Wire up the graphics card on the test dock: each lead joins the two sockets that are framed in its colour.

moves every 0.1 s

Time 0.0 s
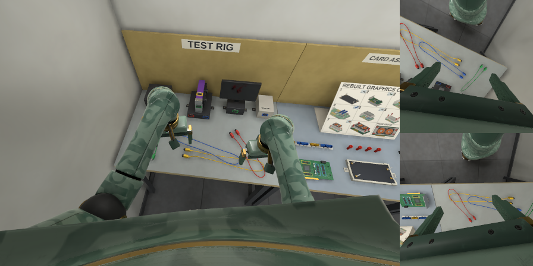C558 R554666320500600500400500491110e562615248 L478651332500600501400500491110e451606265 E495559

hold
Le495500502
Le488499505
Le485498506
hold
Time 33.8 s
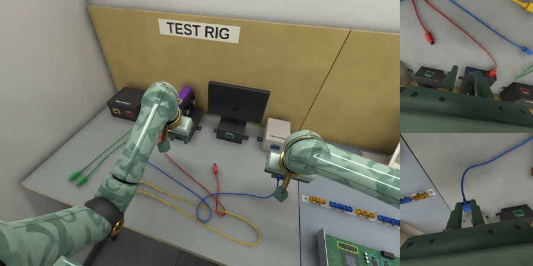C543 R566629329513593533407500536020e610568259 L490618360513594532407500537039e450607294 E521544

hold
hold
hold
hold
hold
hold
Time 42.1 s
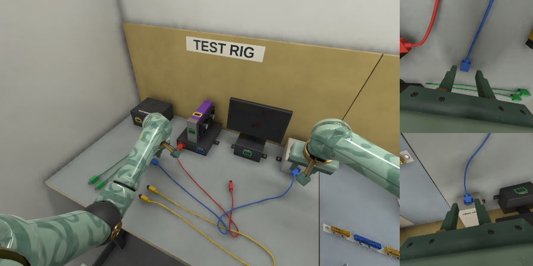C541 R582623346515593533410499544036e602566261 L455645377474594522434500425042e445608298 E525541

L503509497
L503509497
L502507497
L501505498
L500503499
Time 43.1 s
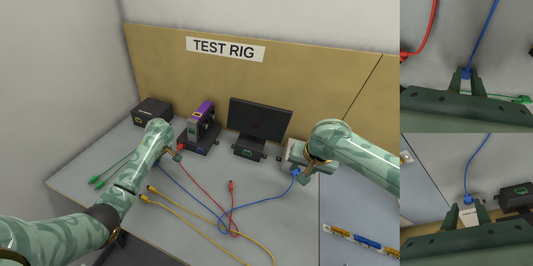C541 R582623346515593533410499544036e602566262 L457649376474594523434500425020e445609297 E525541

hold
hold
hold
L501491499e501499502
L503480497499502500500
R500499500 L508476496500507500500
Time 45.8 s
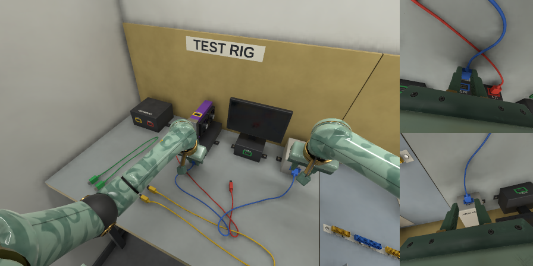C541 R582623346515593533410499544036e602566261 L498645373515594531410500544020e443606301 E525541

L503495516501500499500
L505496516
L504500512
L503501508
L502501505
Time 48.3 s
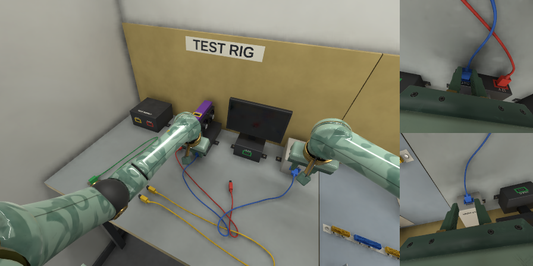C541 R582623346515593533410499544036e602566261 L501645383516593532410500544020e449601308 E525541

hold
L499499499
L499499499500500501516
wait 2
L500499500
L500498499
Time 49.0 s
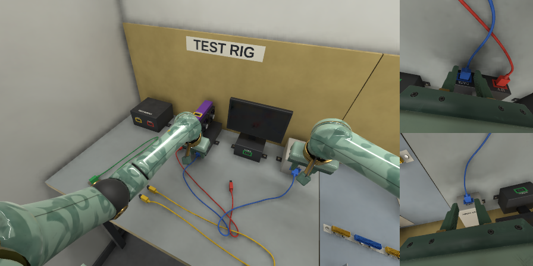C541 R582623346515593533410499544036e602566261 L501645383515594532410500544036e449601308 E525541

L497489492
L493478485
L490468478
L488461473499500500500
L487460472e489505493
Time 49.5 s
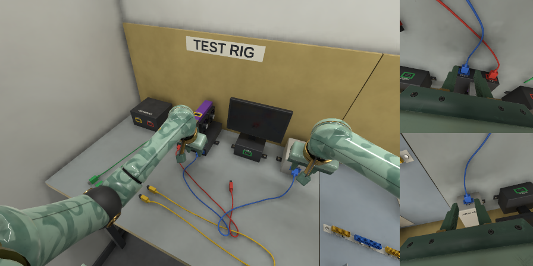C541 R582623346515593533410499544036e602566261 L497632374516593532410500544036e444604304 E525541

L488464474
L490471478
L492479484
L496489491
hold
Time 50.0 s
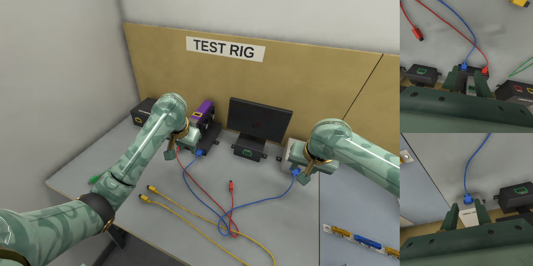C541 R582623346515593533410499544036e602566261 L492618364516594532410500544036e442605302 E525541

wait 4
L500499499
hold
L500499499
hold
hold
hold
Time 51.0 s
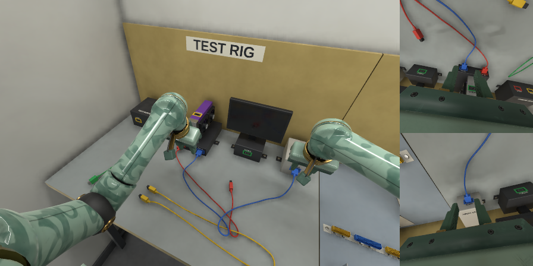C541 R582623346515593533410499544036e602566261 L492618364515594531410500544036e442605302 E525541

L505500498500499499500
L516500496499498499500e507497503
L531501492498496498500e511493509
L543502487497493498500e516490513
L550503483497491499500e521488516
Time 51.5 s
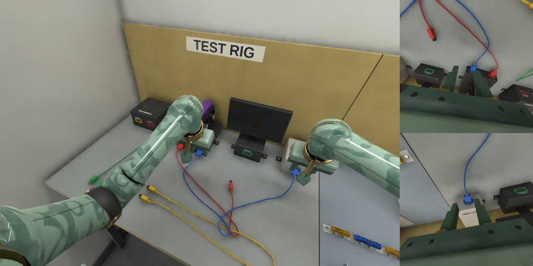C541 R582623346515593533410499544036e602566261 L502619362516594530408503539036e447603306 E525541

L551503480497490500500e523485517
L548505478499489500500e523482516
L541506480501488501500e521482514
L531507483502488502500e519483513
L521507487502489502500e515485511
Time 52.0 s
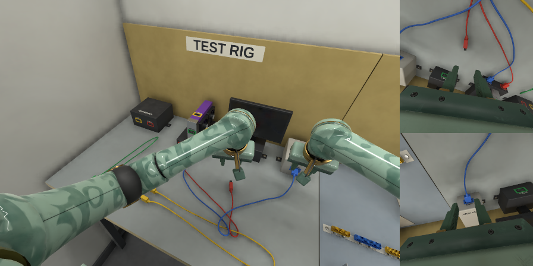C541 R582623346515593533410499544036e602566262 L529622350507595532401501517036e459594314 E525541

L513505492502492501500e510489507
L506502496502496500500e505494504
L502500498
L500499499500500500500
hold
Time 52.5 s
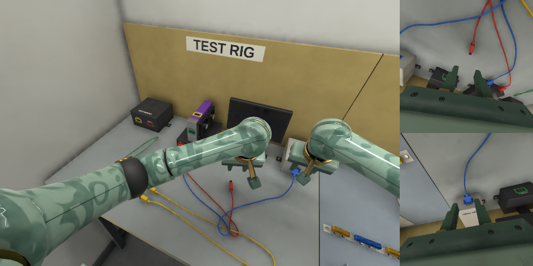C541 R582623346515593533410499544036e602566261 L532623348503594534400500509036e462591316 E525541

hold
L500510500500500500464
L500521500
L500526500
L499527500500500499500
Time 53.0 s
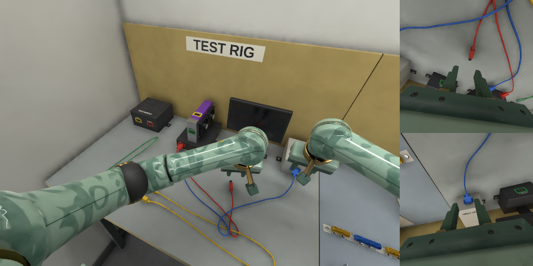C541 R582623346515593533410499544036e602566261 L533631348503594534400499509036e461593314 E525541

L499522499
L499515499
L500508499
hold
hold
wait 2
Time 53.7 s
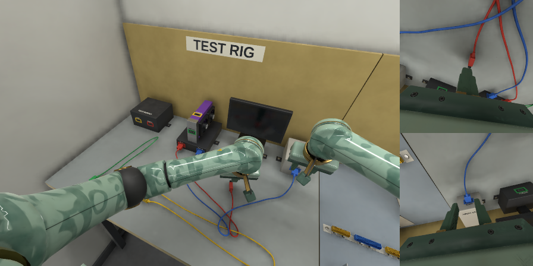C541 R582623346515593533410499544036e602566261 L533638348504594534400500509000e460595312 E525541

hold
L501506497500499500500
L501512495500497501500
L501513496
L500512498
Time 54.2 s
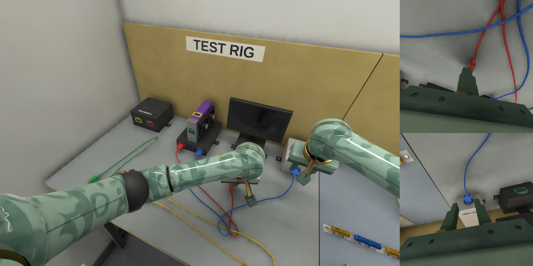C541 R582623346515593533410499544036e602566261 L533643347502594534400500506000e461596311 E525541

L494505500
L489500500
L485502500
L485504500500500500540
L490505500499500500540
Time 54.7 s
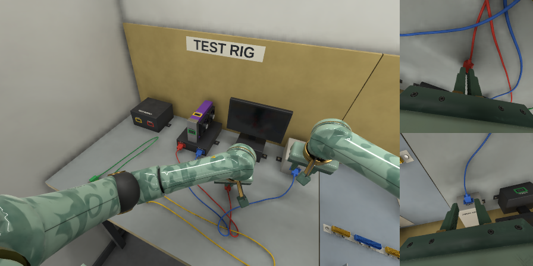C541 R582623346515593533410499544036e603566261 L528644347502594534400500506022e456597311 E525541

L496502500500500500536
hold
L500500499
L500504498
L500508496
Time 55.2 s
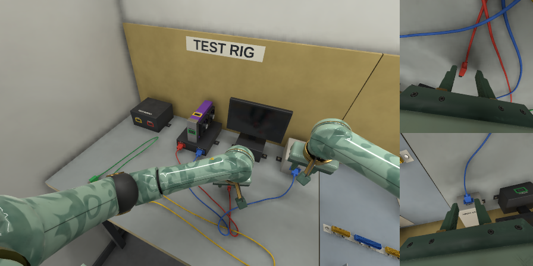C541 R582623346515593533410499544036e602566261 L527646346502594534400500506042e455598310 E525541

L500509495
L499507496
L499504498
L500502500
L500501500
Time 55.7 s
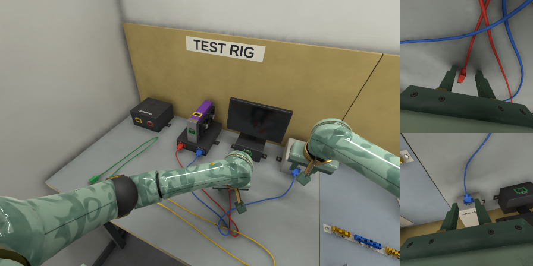C541 R582623346515593533410499544036e602566261 L527649345502594534400500506042e455599309 E525541

hold
L499499499500500500460
L500499500500500500460
L500500500500500500472
hold
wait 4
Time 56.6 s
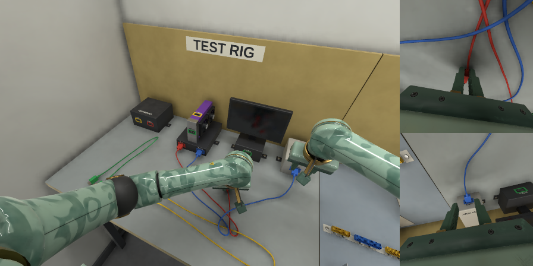C541 R582623346515593533410499544036e602566261 L527649345502594534400500506011e455599309 E525541

L500497499500500500527
L500494500
L500488502e501494506
L500483504
L500481506
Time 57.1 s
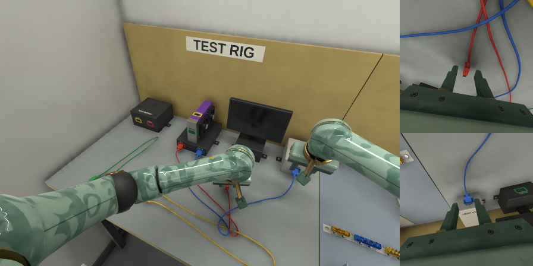C541 R582623346515593533410499544036e602566261 L527643347502594534400500507038e455597311 E525541

L500483505499499501500
L501489503
L501496501500500500500
hold
hold
hold
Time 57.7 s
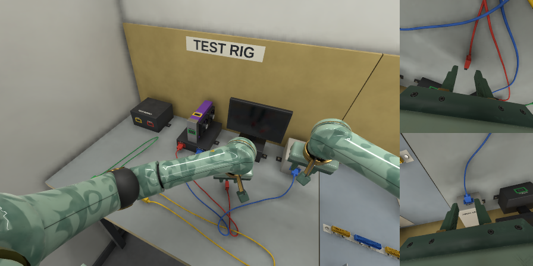C541 R582623346515593533410499544036e602566261 L527639348502594534400500506038e456596312 E525541

L496502499500499492485
L493505499500499484500
L491505500499499481500
L492505500499499480500
L492504500500499480500
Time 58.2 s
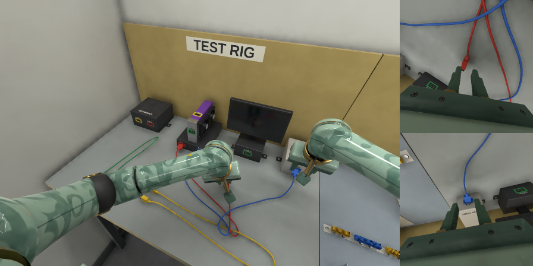C541 R582623346515593533410499544036e603566261 L524642348526591533403526504023e440599310 E525541

L493504500500499482500
L495508500500500489500
L499511499
L506507499
L511501499
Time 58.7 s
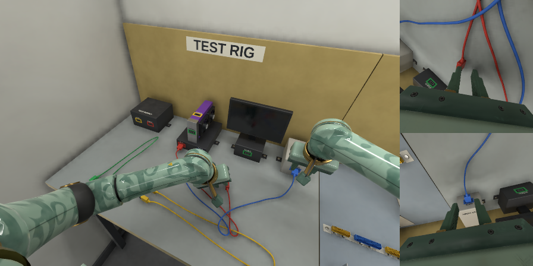C541 R582623346515593533410499544036e603566262 L523645348541585533410543504023e432601306 E525541

L514503499
L515506500
L513506500
L510502499
L509501499
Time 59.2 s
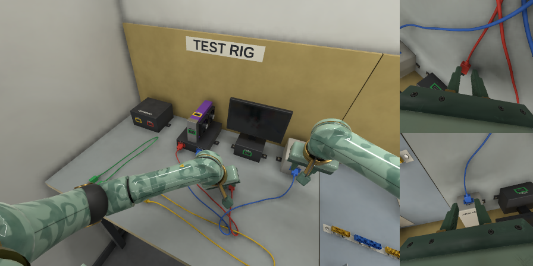C541 R582623346515593533410499544036e602566261 L530647348541585533409542503023e439602306 E525541

L509501499500500501500
L507502499500500507500
L503503499500500514500
L501504499501500519500
L500504498501500520500
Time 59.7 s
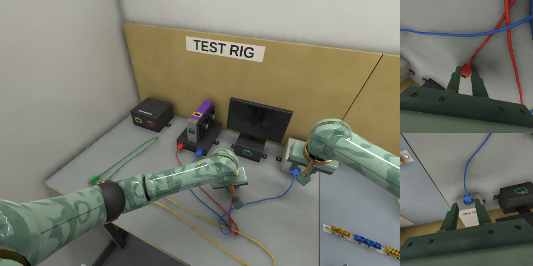C541 R582623346515593533410499544036e602566262 L532648347524591533403524504023e449601307 E525541

L499504498500500519500
L499503498500500517477e529493503
L499502498501500511500
L500501499
hold
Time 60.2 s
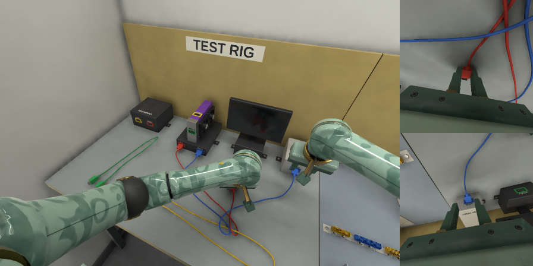C541 R582623346515593533410499544036e602566261 L532649347501594535400500504020e461599308 E525541

hold
hold
L499489499
L499477498
L499467497
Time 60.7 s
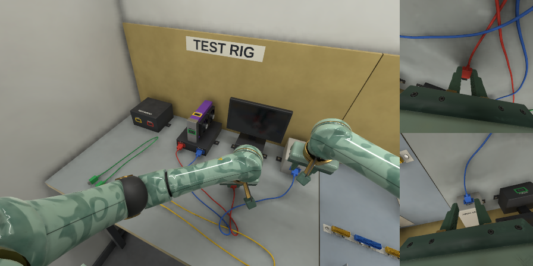C541 R582623346515593533410499544036e602566261 L532644346502594535400500504020e461598309 E525541

L497464495
L497469493
L497477493e500497503
L498487495
hold
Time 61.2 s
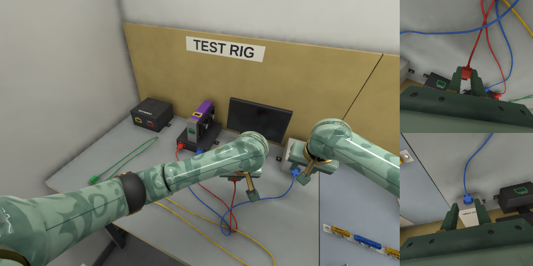C541 R582623346515593533410499544036e602566261 L530630343502594535400500504020e461597310 E525541

hold
hold
B500501500
B500507500
B500519500
B500533500
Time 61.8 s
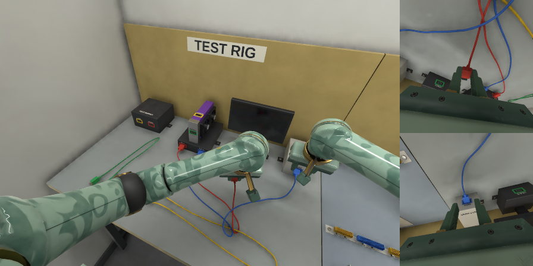C541 R582623346515593533410499544036e601566262 L530630344501594535400500504020e460597310 E525541

B500544500
B500549500
B499550500
B499548499
B500542499
